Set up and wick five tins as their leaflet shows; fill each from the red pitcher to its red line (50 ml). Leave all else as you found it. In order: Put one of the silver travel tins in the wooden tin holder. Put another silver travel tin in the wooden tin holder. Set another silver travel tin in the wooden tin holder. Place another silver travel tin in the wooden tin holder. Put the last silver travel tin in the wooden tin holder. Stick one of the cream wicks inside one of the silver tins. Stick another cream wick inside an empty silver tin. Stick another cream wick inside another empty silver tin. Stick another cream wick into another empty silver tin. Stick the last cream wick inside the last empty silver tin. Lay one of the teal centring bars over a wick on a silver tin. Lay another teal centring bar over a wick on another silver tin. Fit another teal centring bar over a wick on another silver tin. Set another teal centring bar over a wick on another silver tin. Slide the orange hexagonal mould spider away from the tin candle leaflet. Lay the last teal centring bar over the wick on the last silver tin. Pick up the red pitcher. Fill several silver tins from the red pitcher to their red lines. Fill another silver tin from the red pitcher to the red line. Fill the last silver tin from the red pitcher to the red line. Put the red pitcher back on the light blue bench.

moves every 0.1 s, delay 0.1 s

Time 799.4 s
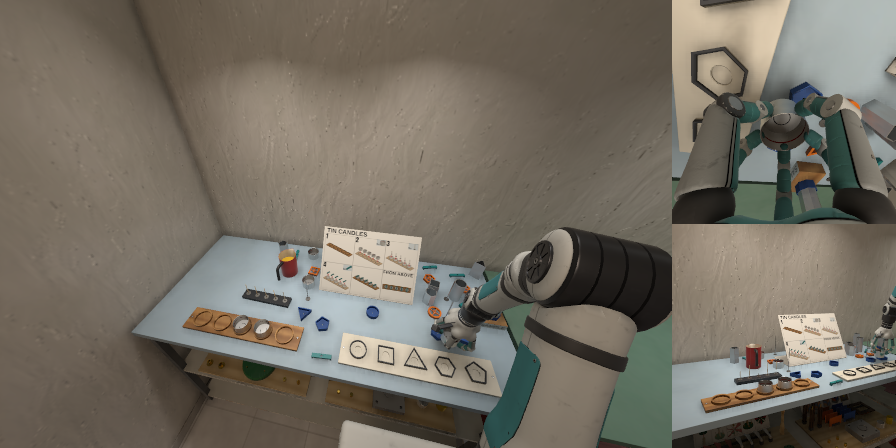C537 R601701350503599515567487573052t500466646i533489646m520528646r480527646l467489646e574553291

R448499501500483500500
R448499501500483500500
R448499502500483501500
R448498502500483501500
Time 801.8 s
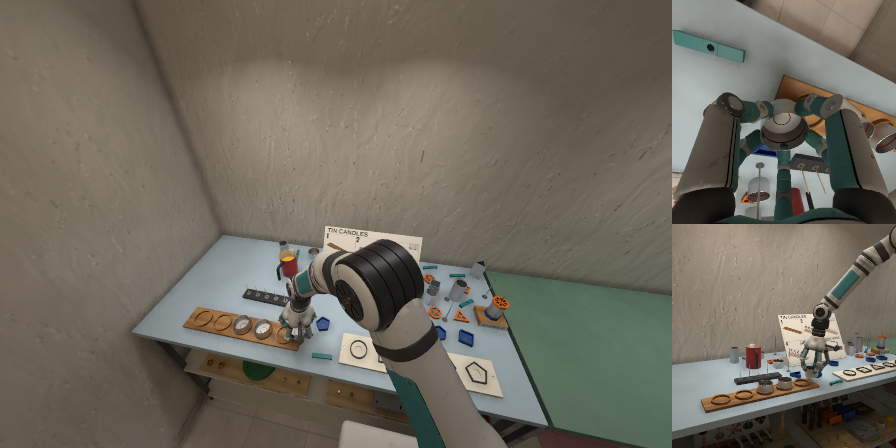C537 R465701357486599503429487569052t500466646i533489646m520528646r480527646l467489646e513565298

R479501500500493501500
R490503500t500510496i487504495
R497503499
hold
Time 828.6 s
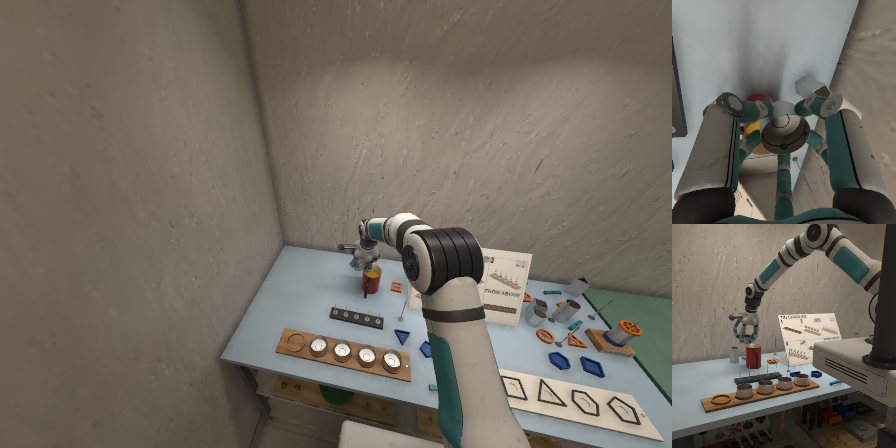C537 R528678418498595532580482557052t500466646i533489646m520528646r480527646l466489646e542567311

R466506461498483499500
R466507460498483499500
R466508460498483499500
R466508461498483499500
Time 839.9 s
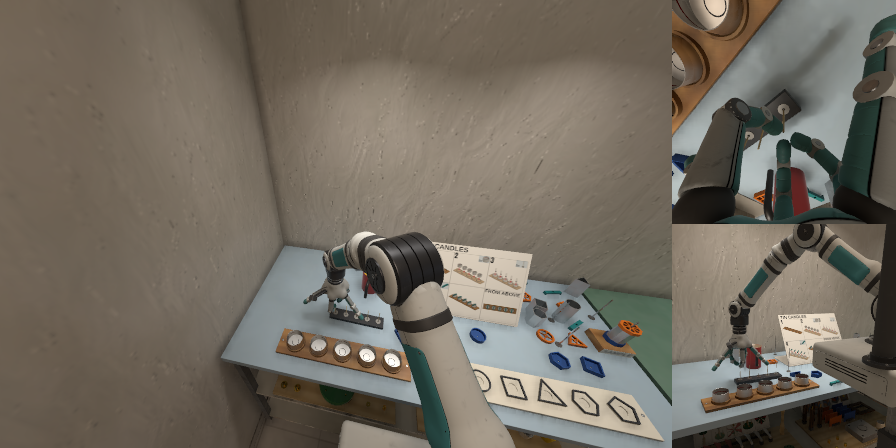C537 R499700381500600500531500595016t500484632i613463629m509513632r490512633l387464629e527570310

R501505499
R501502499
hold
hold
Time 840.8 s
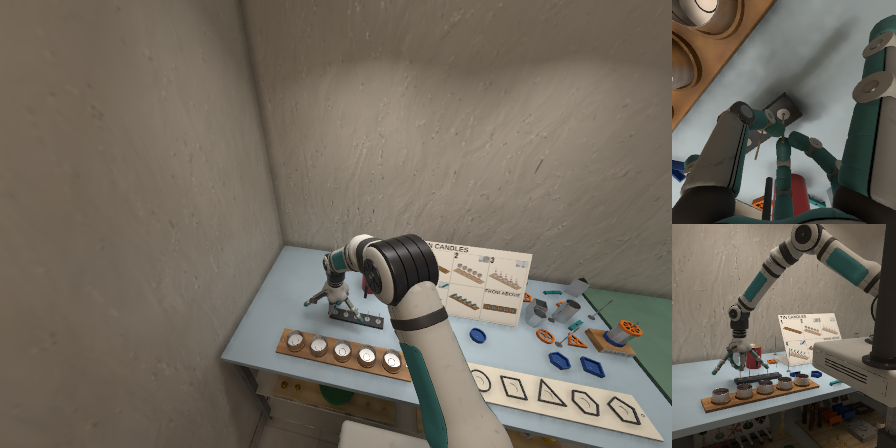C537 R500704382500600500531500595008t500489633i613463629m507510633r493509633l387464629e526572311

Rt500505500m497496500r504496500
Rt500505499m495495500r505495501
Rt500502498m498499497r502499497
Rt500503496i498501502m497497495r503497495l502500501
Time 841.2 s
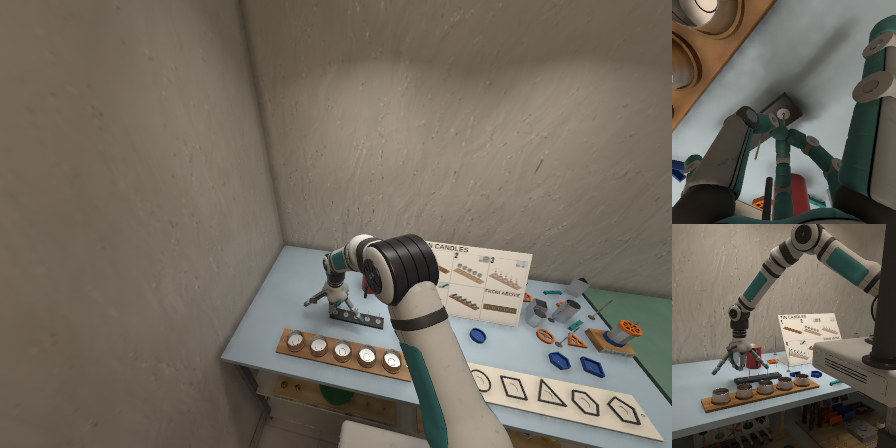C537 R499704382500600500531500595000t500494634i613463629m506507635r494506636l387464629e526572311

R501497499t500505495i494502505m496496494r505496493l505501504
R500494498i494502505m495495495l506502505
R495490494i494502505l506502505
R488488488500501500500t500503498i494502505m495496496r505497497l506502505
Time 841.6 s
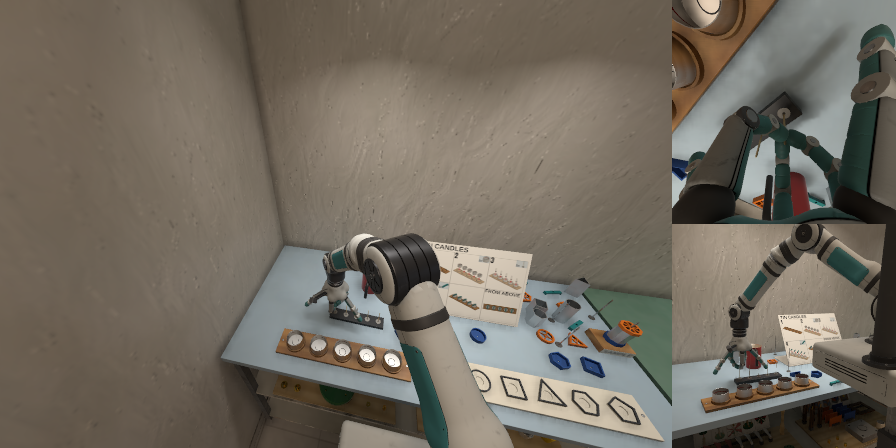C537 R499702381500600500531500595000t500495631i607465634m506506633r493505633l392465634e526571311

R479486481500502500500i494502505m496497496r505498497l506502505
R471484475500502500500i494502504l506502504
R466484470500502500500i494502504l506502504
R465484468500503500500i495502503m495496496l506502504
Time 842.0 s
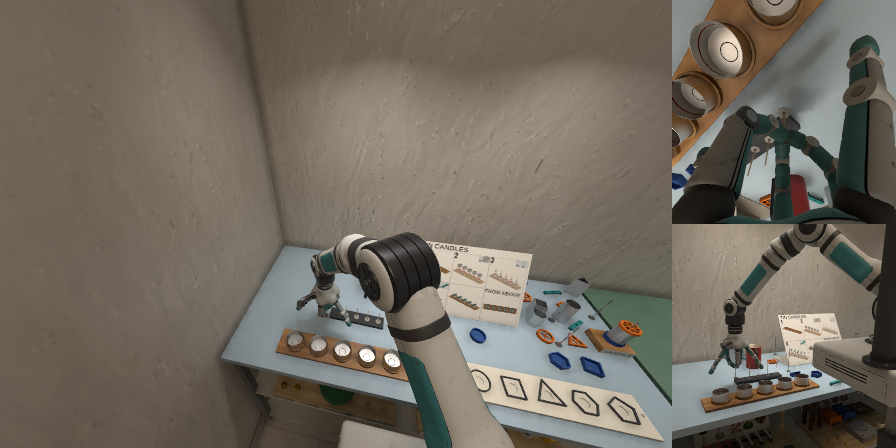C537 R488696373500600500533500594000t500495632i600467640m506506633r493506633l400467639e523566305

R465485468500503500500i494502503l506502504
R465486468500503501500
R466488470499503501500i495502502m496497496l502501501
R469492472499503500500i495502502
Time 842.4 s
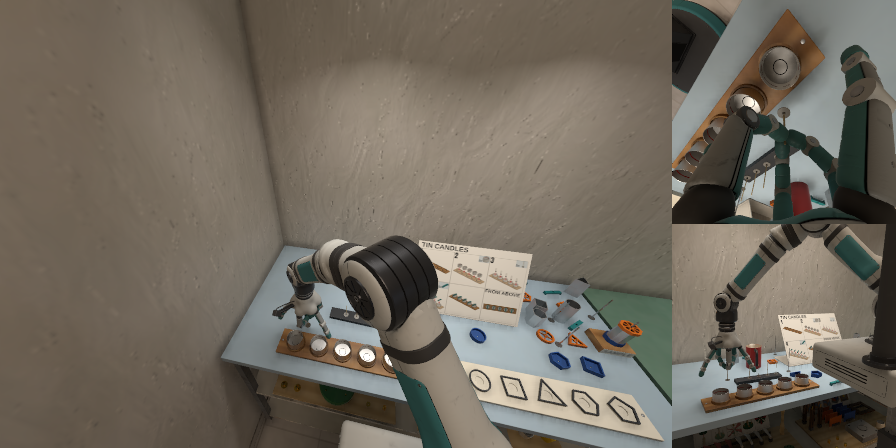C537 R472690359500600501537499593000t500495632i593470643m506506633r493506633l406469643e517561296

R476501478500502500500
R484508485m495496496r506499497l502500501
R493509493
R499507498
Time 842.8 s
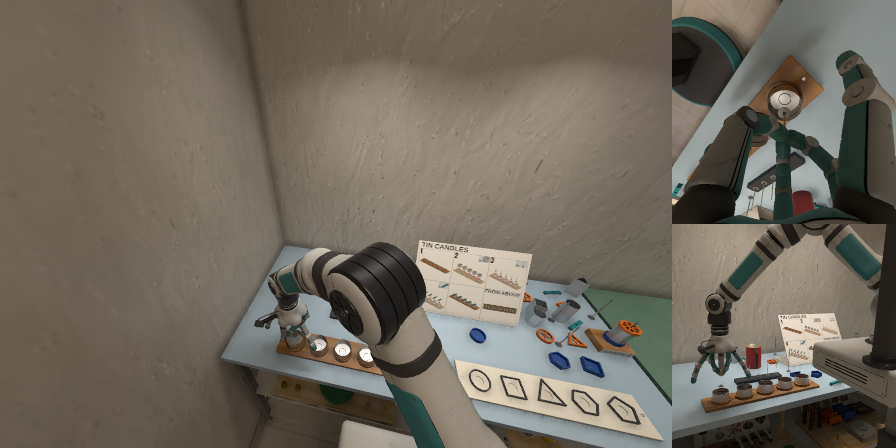C537 R463692351501600500540499592000t500495632i589471645m506506633r495507633l407470644e512561292

Rm496497497r504497497l501501500
hold
hold
R501499499500501500500m496496496r503496497l502501501
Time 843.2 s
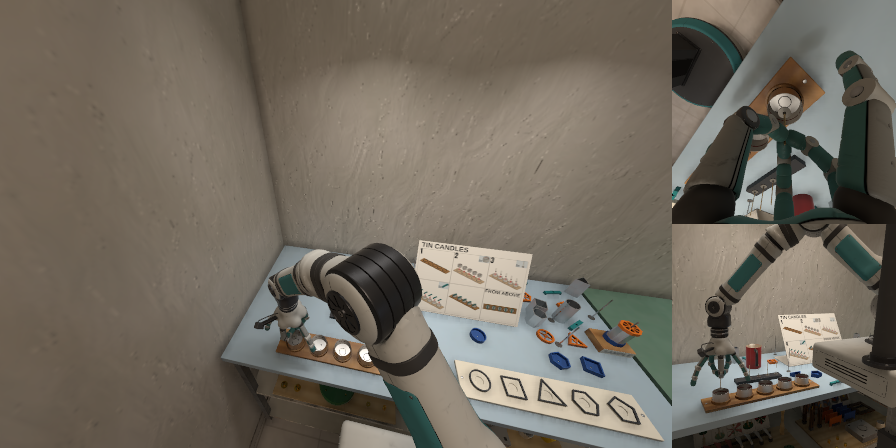C537 R463693351500600500540500592000t500495632i589471645m506506633r495507633l409470644e512562293

hold
hold
R500504499503500497500
R499510498505500494500
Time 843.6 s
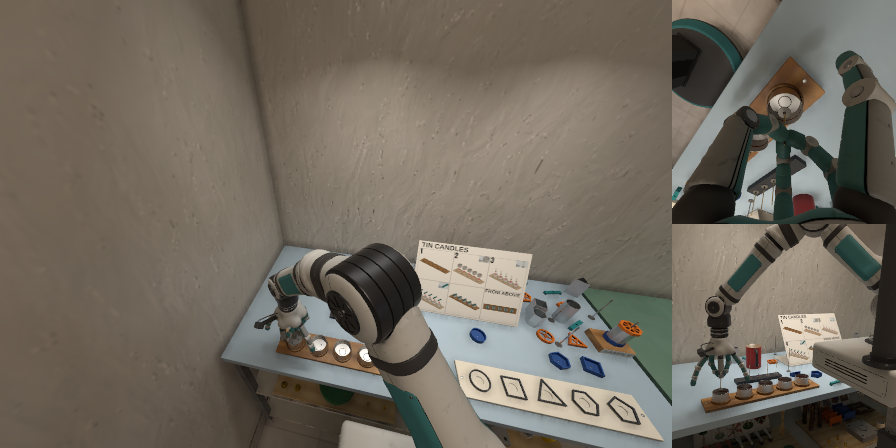C537 R463693351501600501541499591000t500495632i589471645m506506633r494507633l410471645e511562293

R498515498504500495500
R500516499t500502499
R501514499
R501512499
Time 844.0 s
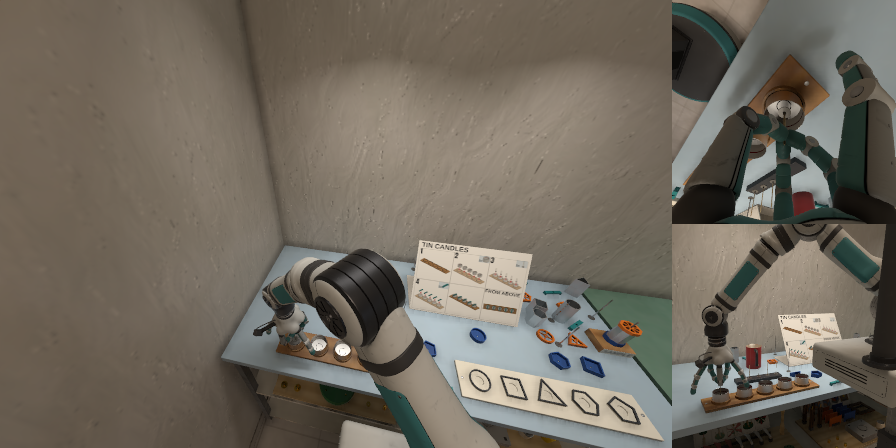C537 R463700351507600505540493591000t500494632i589471645m506506633r494507633l411471645e508565294

R501508499
R501505498
R501503499
R501503499
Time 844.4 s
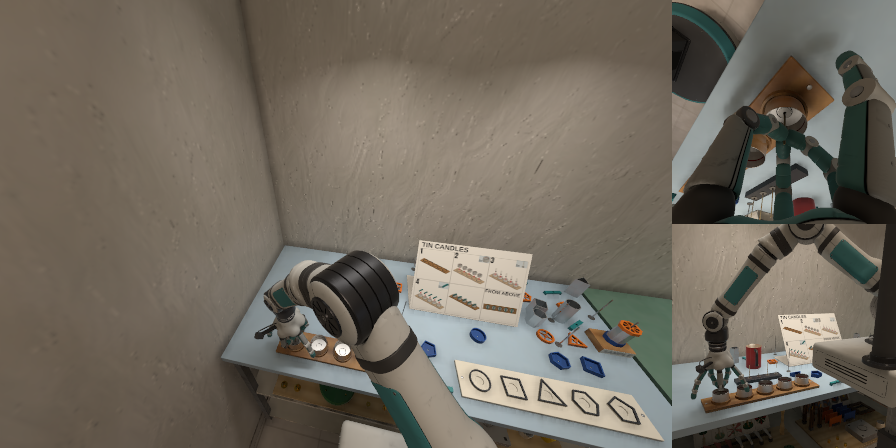C537 R463704351507600505540493591000t500494632i589471645m506506633r494506633l411471645e506568295

R501502499
Rt500504498m496496495
Rt500504497m495495495r504496497
R501499499
R501497499m495495495
R501495499
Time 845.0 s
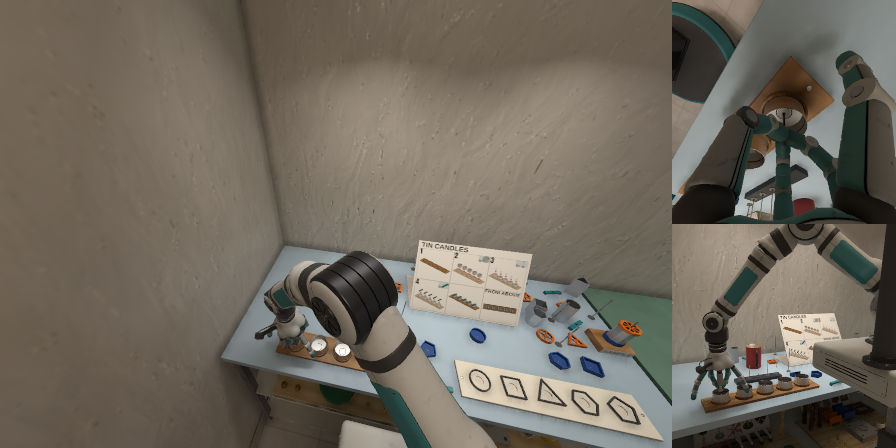C537 R463704351507600505540493591000t500494632i589471645m506505632r494506633l411471645e506568296

Rt500503498m496497495r503497497l501500500
hold
Rm496497496
hold
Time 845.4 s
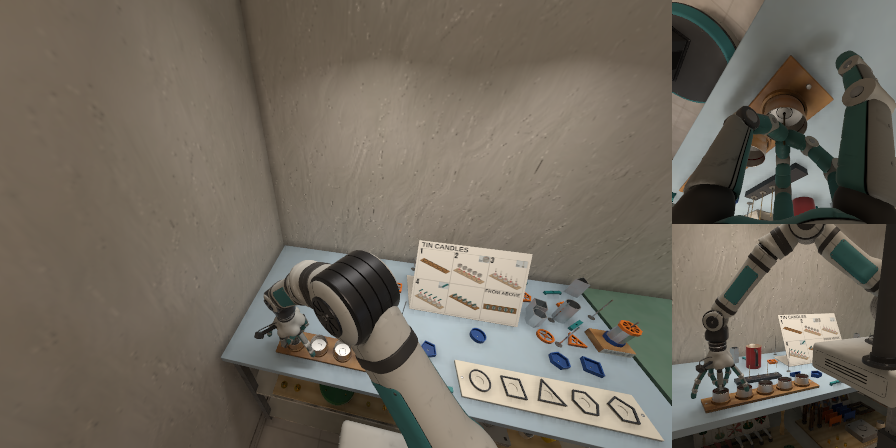C537 R463703351507600505540493591000t500494632i589471645m506505632r494506633l412471645e506567295

hold
R500500499
R500501498
R501501498
R501500499
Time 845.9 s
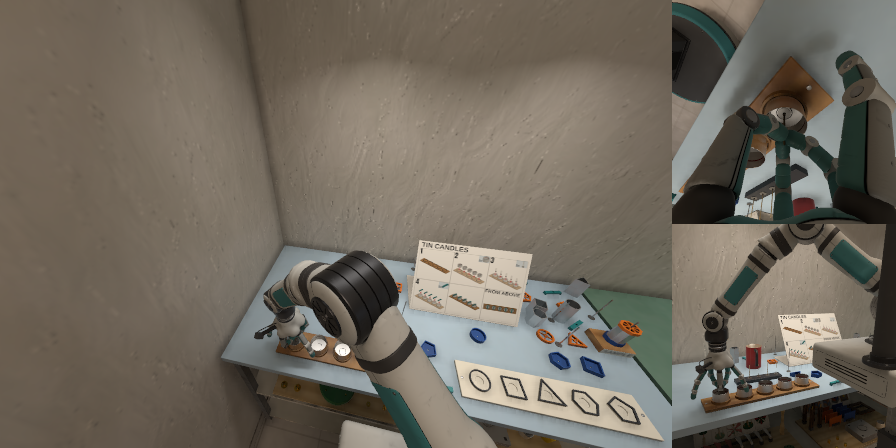C537 R462704351507600505540493591000t500494632i589471645m506505632r494506633l412471645e506568295

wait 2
Rt500502498m497497497r502498498
Rt500501499m499499499r501499499
Rt500499500m500501500r500501500
hold
Rt500499500m501501500r500501500
Rt500499500r499501500
Rt500496500i502499499m502503500r498503500l498499499
Rt500493500i509497496m503505500r497505499l491497495
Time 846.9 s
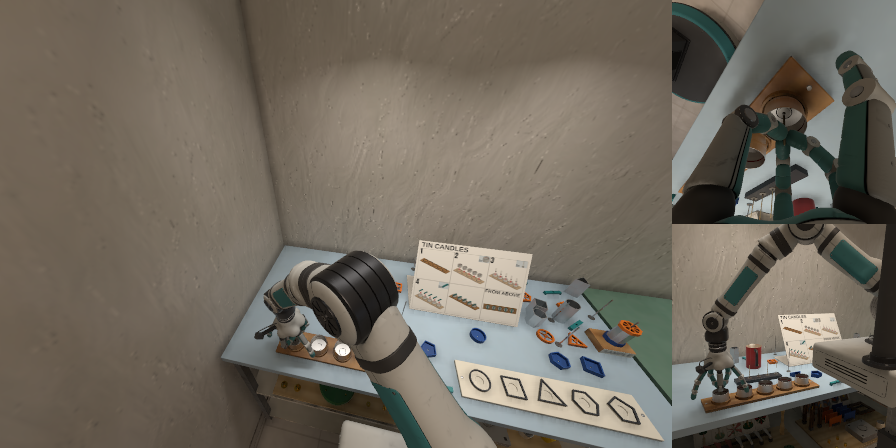C537 R463704351507600505540493591002t500493632i589471645m507507632r493507634l412471645e506568295

Ri515495491m502504500r498504499l484495491
Ri515495490m500502500l484495490
Ri512496491r500501500l486495490
Ri510497493m500501500r501500500l491497493
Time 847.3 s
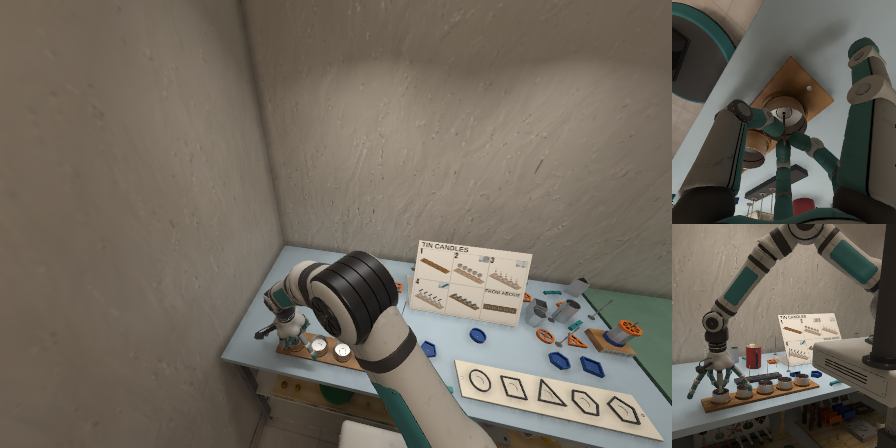C537 R463704351507600505540493591013t500486633i602467637m509511632r491512632l398467638e506568295

Ri505498496l494498495
Ri504499497l497499497
hold
R501497499t500498500m501501500r499501500
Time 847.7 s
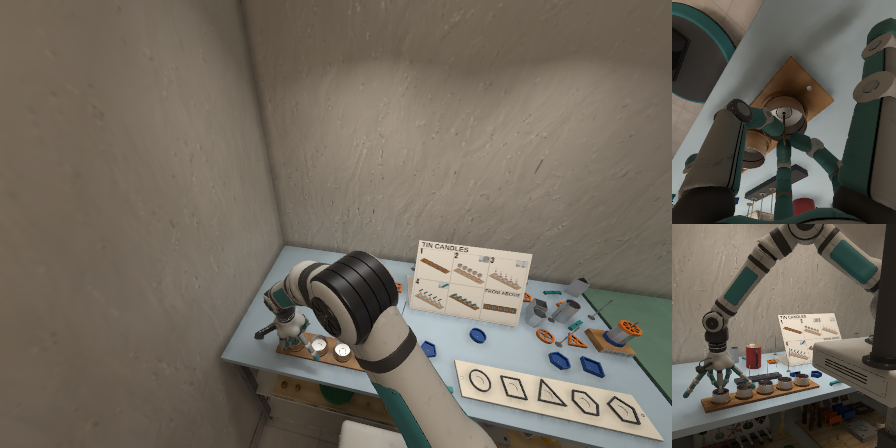C537 R463704351507600505540493591014t500485633i611464630m509512632r491512632l389464630e506568295

R502490500l499500499
R506483502t500499500
R519482509
R532485517499500501500
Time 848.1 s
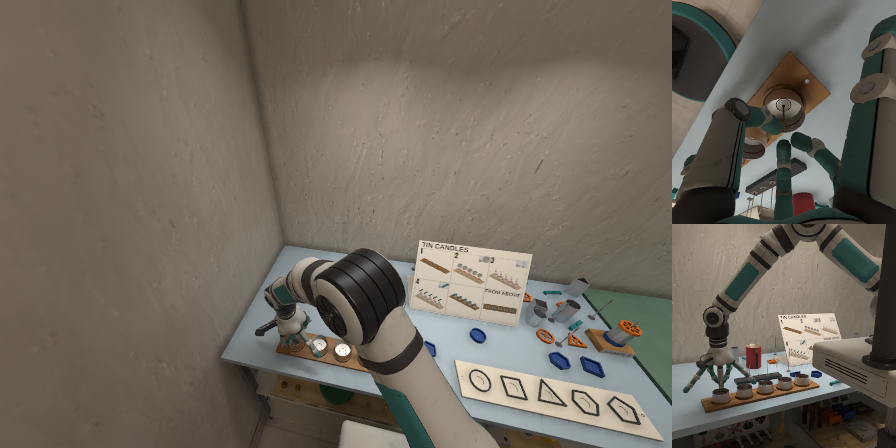C537 R464700352507600505540493591016t500484633i613464629m510513632r491513632l388464629e508566294

R540488522498500502500
R542490524
R543492524499500501500
R543492523499500501500
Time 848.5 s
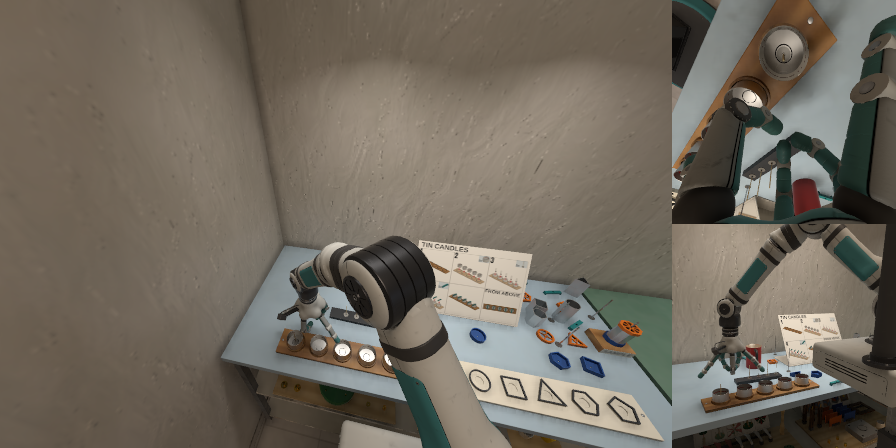C537 R481695362504600503540495591016t500484633i613464629m510513632r491513632l387464629e517562297

R543492523499500502500
R542492523499500502500
R541495523499500501500
R537499521
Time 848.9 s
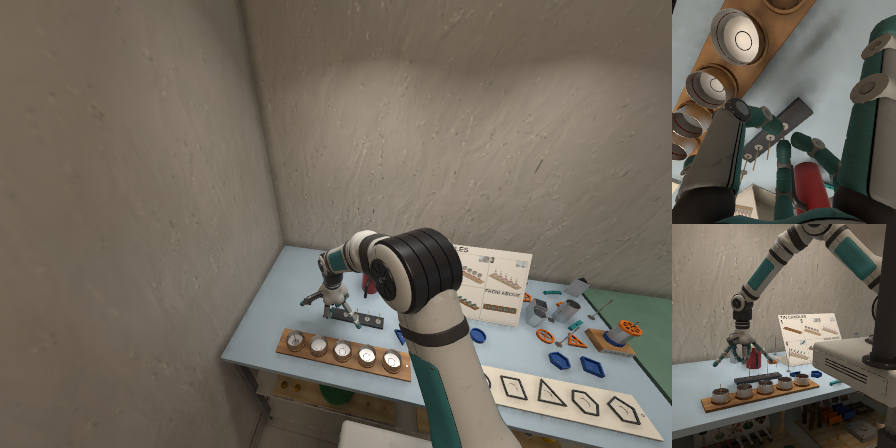C537 R500692373501600501540499592016t500484633i613464629m510513632r491513632l387464629e527561301

R527506515500500501500
R518511508
R509510504500500500500
R503506501
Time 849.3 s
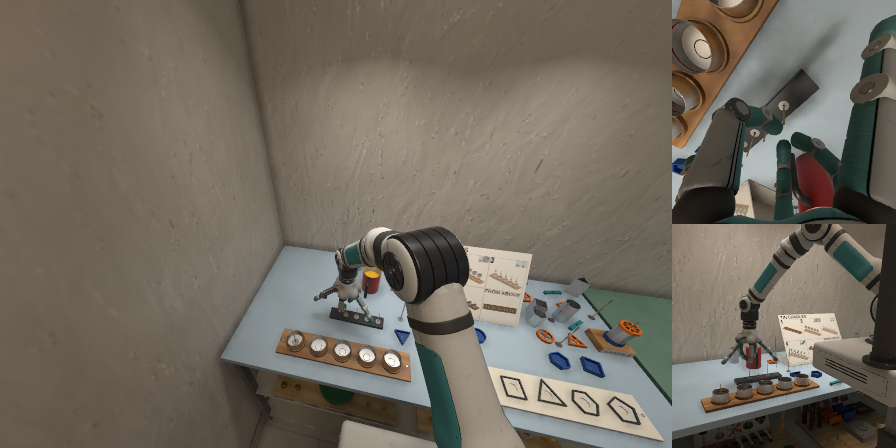C537 R510696379500600500540500592016t500484633i613464629m510513632r491513633l387464629e532564306

R500503499
hold
hold
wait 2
R501503498
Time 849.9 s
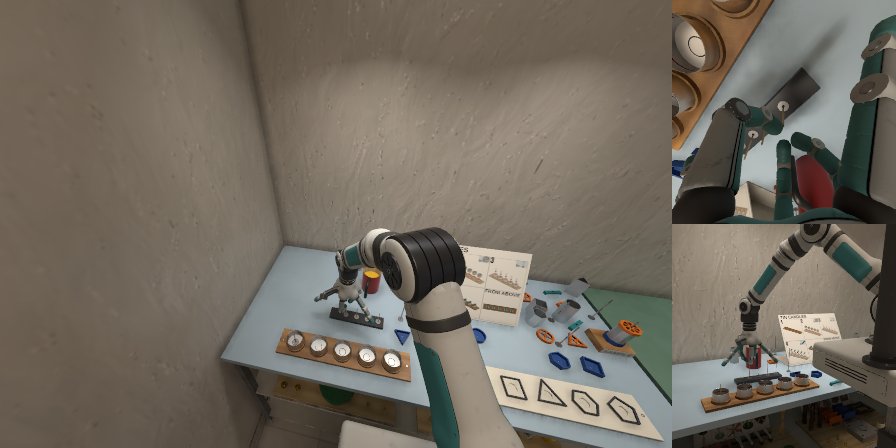C537 R510697379500600500540500592016t500484633i613464629m510513632r491513633l387464629e532565307

R501508497
R501512498
R500512499
R500510499
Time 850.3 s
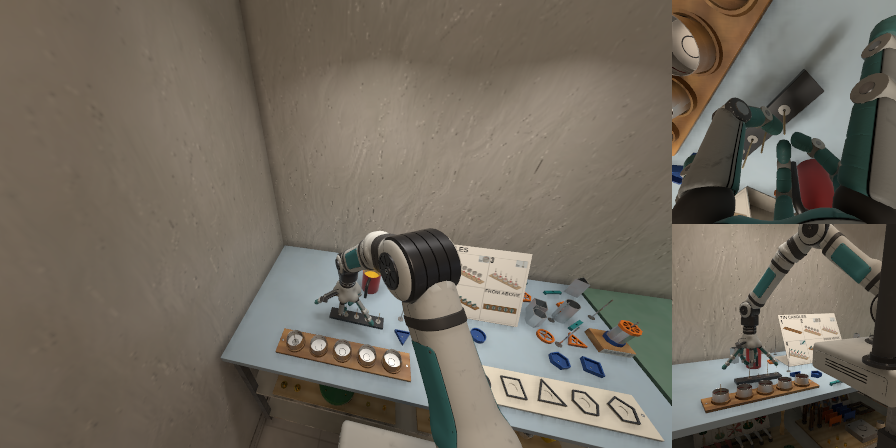C537 R510701379500600500540500592016t500484633i613464629m510513632r491513633l387464629e532566308

R501506498
R501502499
hold
hold
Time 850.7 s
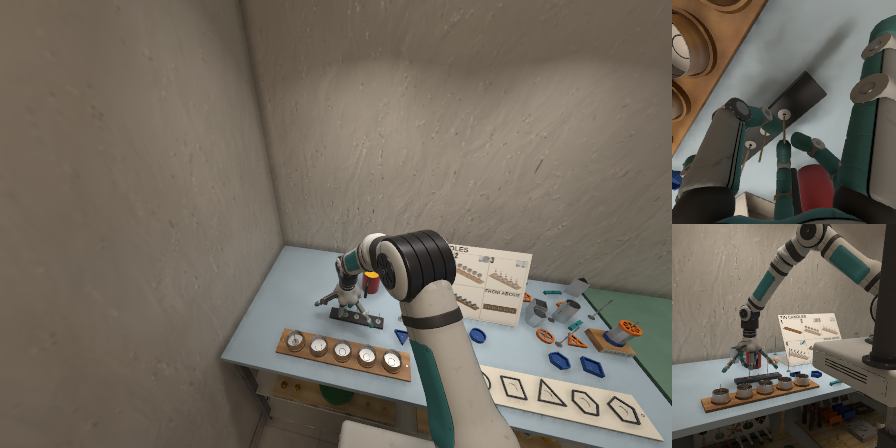C537 R510704379500600500540500592016t500484633i613464629m510513632r491513633l387464629e531568310

hold
Rt500503500m498498500r502497500
Rt500505500m497497500r503496500
Rt500505500m497497500r503496500
Rt500505500m497496500r503496500
Rt500505500m497496500r503496500
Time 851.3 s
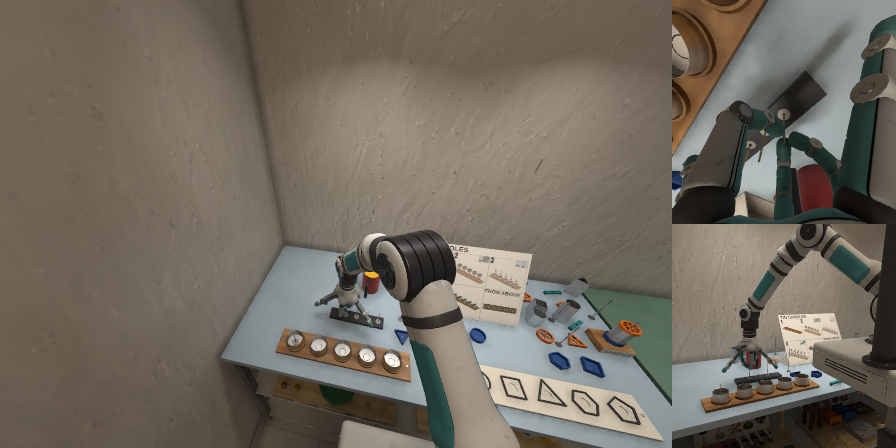C537 R510704379500600500540500592009t500488633i613464629m508510632r493510633l387464629e531568310

Rt500505500m497496500r504496500
Rt500505500m496496501r505495502
Rt500500499m497498499r502499498
Rt500502497i499500501m498498497r502497496l501500502
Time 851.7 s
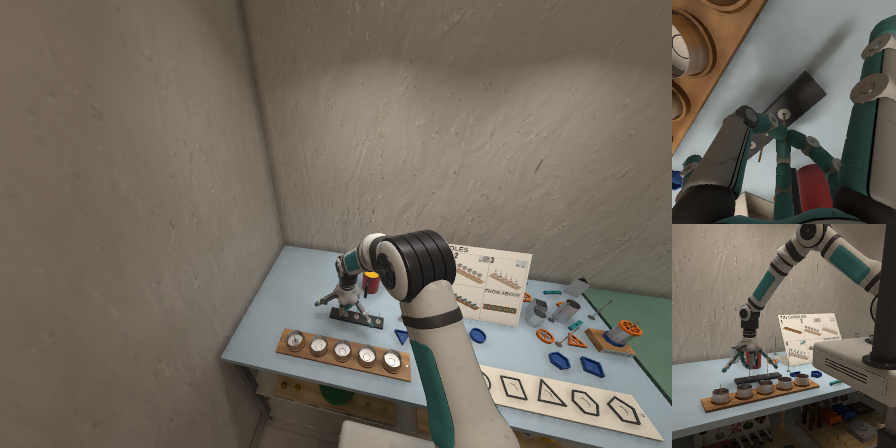C537 R510704379500600500540500592000t500493633i613464629m506507634r495506635l387464629e531568310

Rt500505494i496501503m497496494r503495493l504501504
Rt500505496i493502506m498498496r503496495l506502505
Rl508503507
Ri494502505r503497497l507502506
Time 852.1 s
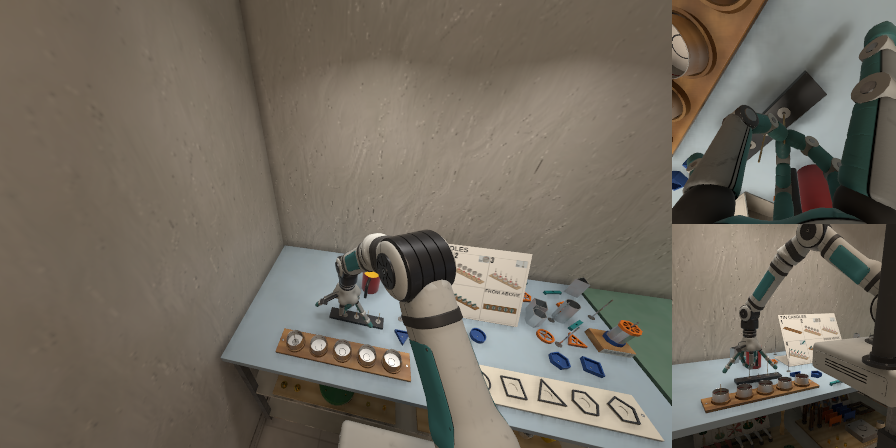C537 R510704379500600500540500592000t500493632i609465633m506506632r495505633l391465633e531568310

R501498498i494502505l504501503
R501497499i494502505l503501502
R500495499i494502504
R498493496500501500500i497501502l502501501
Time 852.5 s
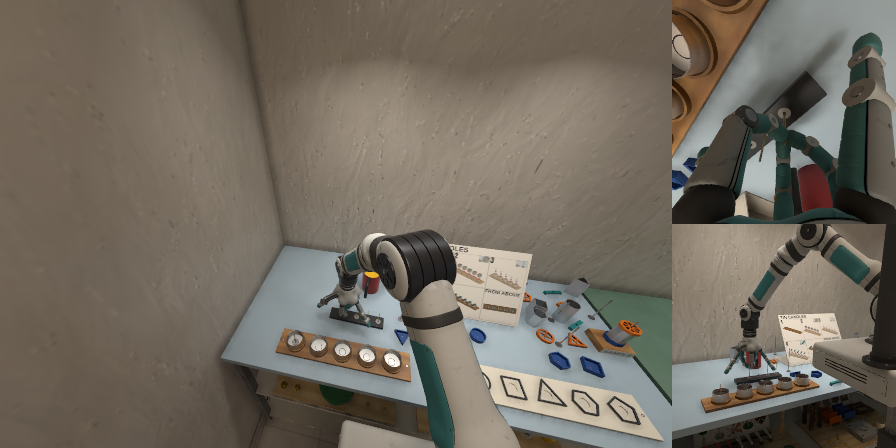C537 R510704379500600500540500592000t500494632i602467638m506506632r495506633l399467639e531568310

R495489491500504500500l503501502
R489486484500508500500i498501501l503501502
R482485476500512500500l504501502
R478485471500515500500
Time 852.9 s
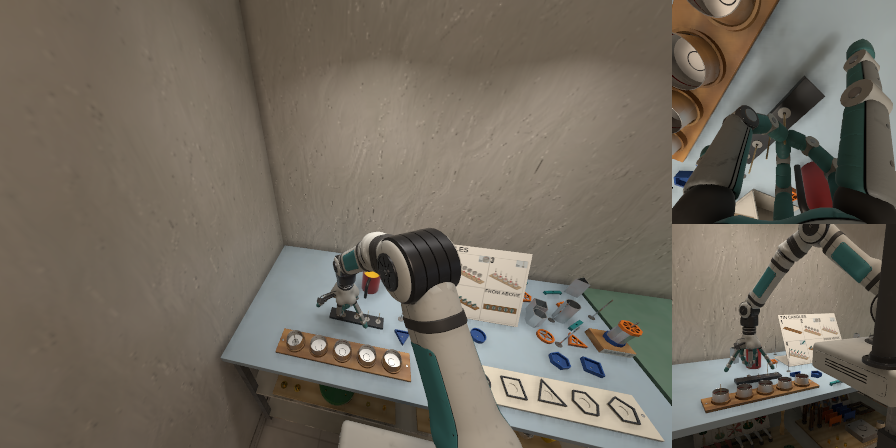C537 R507700375500600500546500589000t500494632i598468641m506506632r495506633l402468641e530565306

R476484468500517500500i497501502r503496497
R475484467500518501500t500505497i496501502m497497497r503496496l503501501
R475485467500518501500m496496497r503495496l503501502
R476488467499517500500t500505496r504495495l504501502
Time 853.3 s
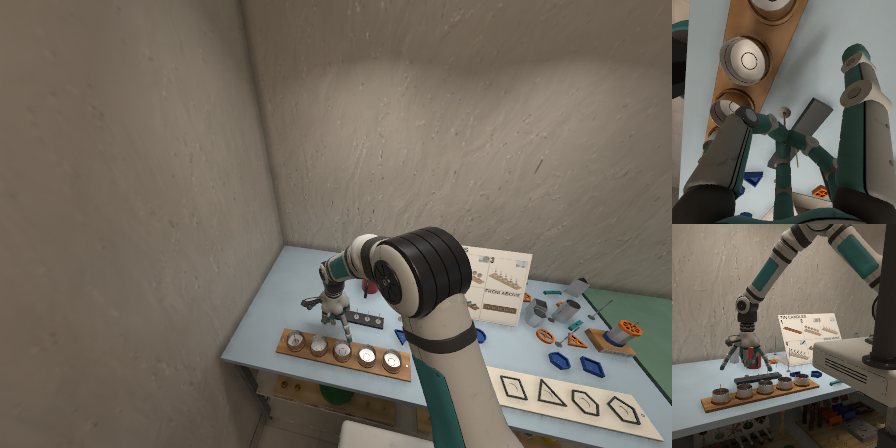C537 R498694364500600501564499577000t500494632i596469643m506506632r495506633l406469643e527557297

R476491469499516500500i498500501
R480496474500514500500l501501500
R486504481500511501500l501501500
R493509489499507501500t500504497m497497497r503496496l501501500
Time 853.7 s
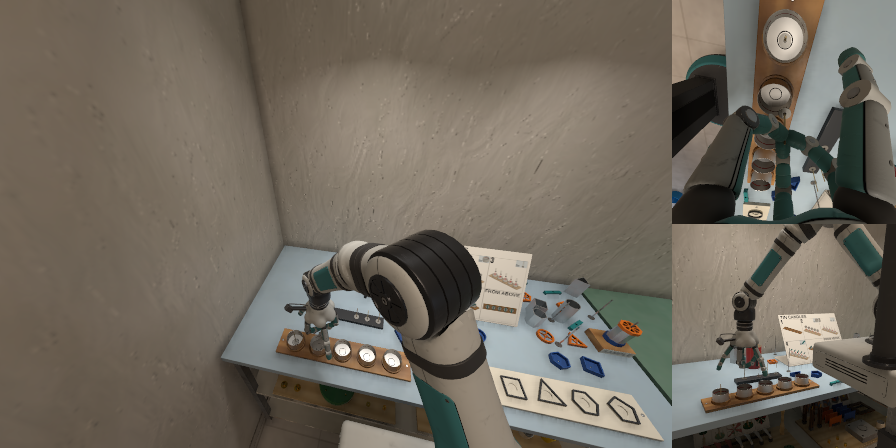C537 R486690350501600501583499556000t500494632i592470644m506506632r494505633l410471645e524553289

R498508496t500503498m498498498r503496497
R500505498500501500500
R501501499t500503497
R501499499
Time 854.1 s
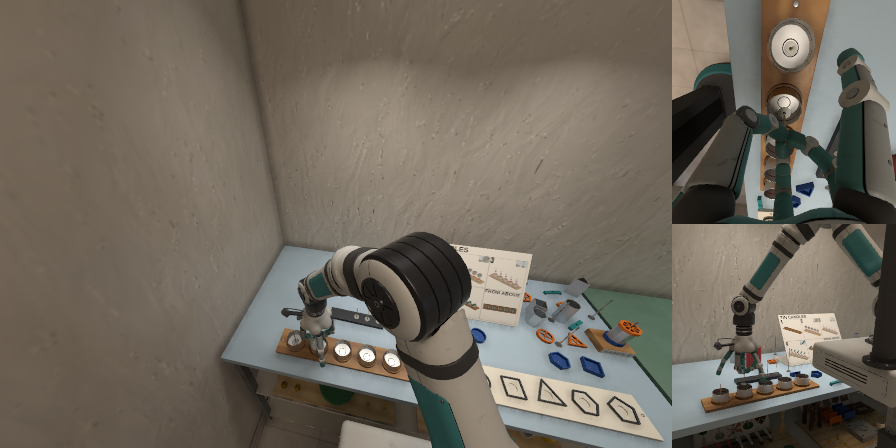C537 R484693347500600500586500550000t500494632i591470645m506506632r494506633l411471645e522554290

hold
hold
hold
R501505498500500497500
R501511498501500494500
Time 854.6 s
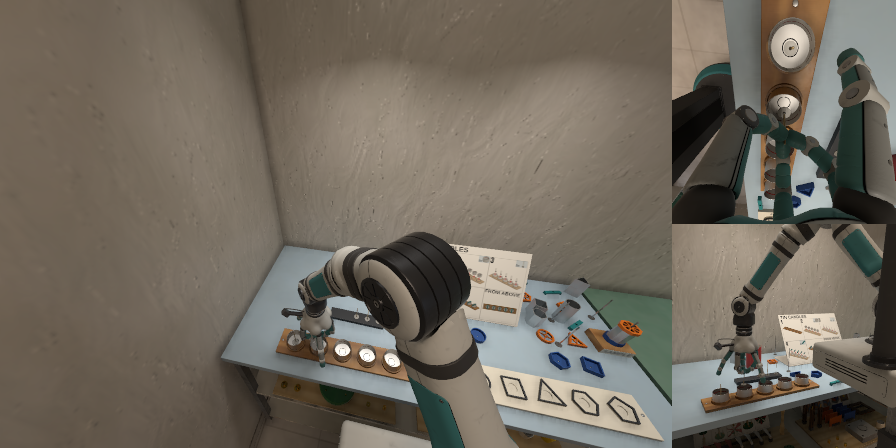C537 R484693347501600500586499550000t500494632i591470645m506506632r494505633l411472645e522555290

R500515499
R501516499500500498500
R502515499
R501511499
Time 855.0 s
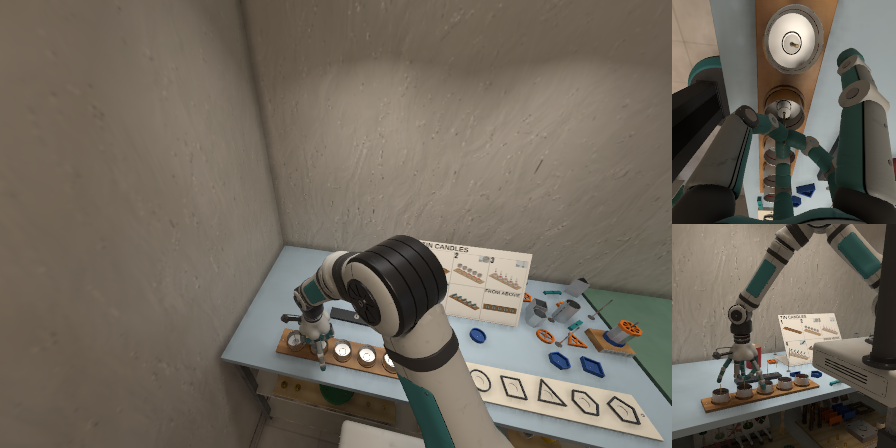C537 R485700347506600500586494550000t500494632i591470645m506506632r494505633l411472645e518558293

R501507498
R500505499
R500504499
R501503499
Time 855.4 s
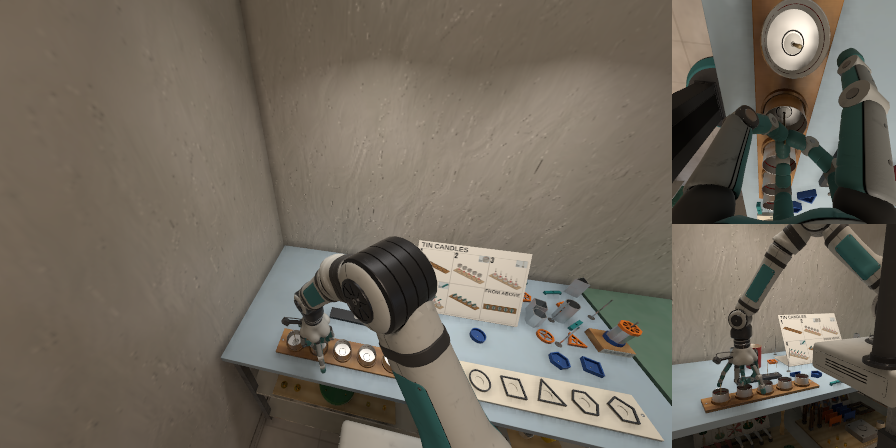C537 R484704347507600500586494550000t500494631i591470645m506506632r494505633l411472645e516561295

R501502499
Rt500504498m497497498r504496496
R501500498t500505497m497497497r504495495
R501499498
R501497499
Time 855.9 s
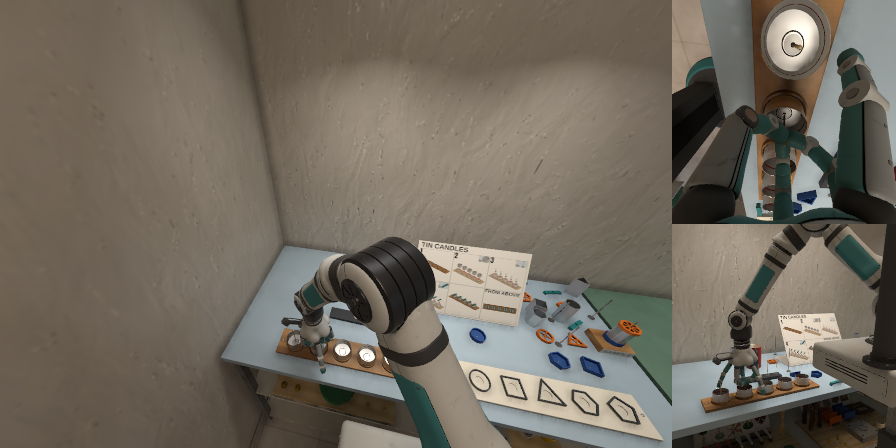C537 R484704347506600500586494550000t500494631i591470645m506506632r494505632l411472645e516561295

R501495499
Rt500503498m498498499r503497497
hold
hold
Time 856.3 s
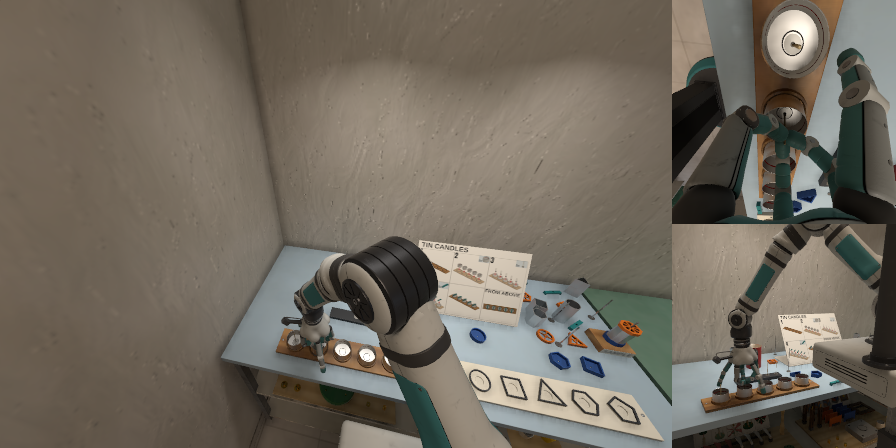C537 R484703347506600500586494550000t500494632i591470645m506506632r494505633l411472645e517560295

Rm497498498
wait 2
R501503499
R501507499
R501505499
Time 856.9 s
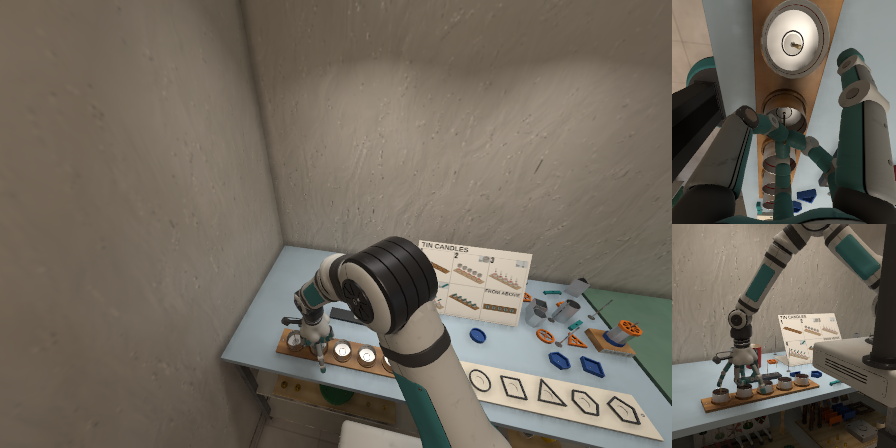C537 R484704347506600500586494550000t500494632i591470645m506506633r494506633l411472645e516561295

Rt500504497r504496496
Rm497497497
R501499499t500505497m497496497r505495496
R501497499
R501495499t500505496
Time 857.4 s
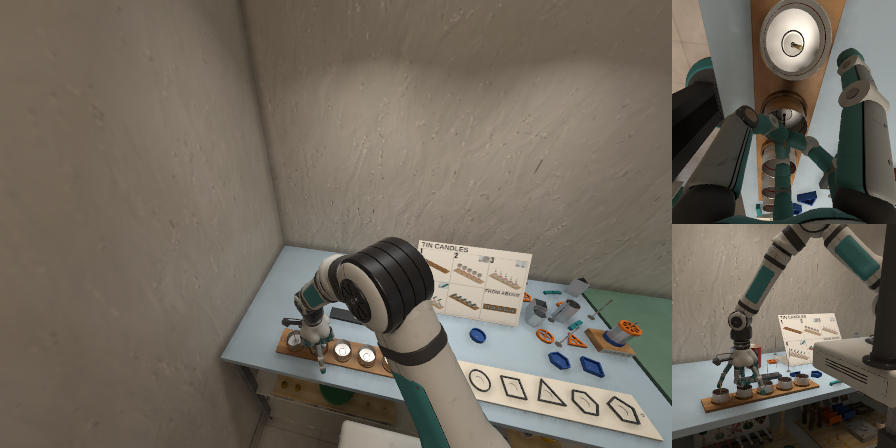C537 R484705347506600500586494550000t500494631i591470645m506506632r494505632l411472645e516561296

Rt500504497m497497498r504497496
Rt500503498m497498498
hold
Rr504497496
